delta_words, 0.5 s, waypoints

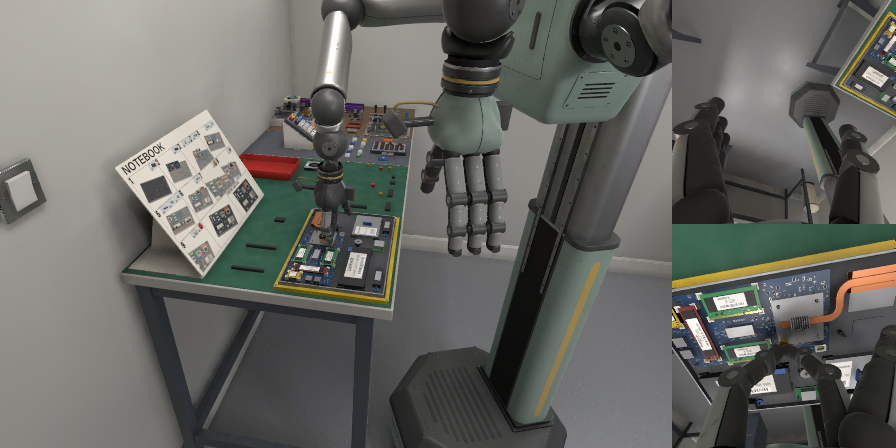R -12 566 886, 0 100 0, 27 0 96, 0, tips 0 -9 146, 23 102 130, 0 6 148, -23 98 133. L 143 261 466, 0 100 0, -17 0 98, 126, tips 0 76 145, 23 -74 147, 0 -74 147, -23 -74 147. Base. Camera 620, 0 52 85, 100 0 0

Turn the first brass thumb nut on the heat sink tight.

R right 1 away 1 ccw 64 open 1t500504498i500491506m500495498r500499501 L away 1 tipaway 0 B500500500
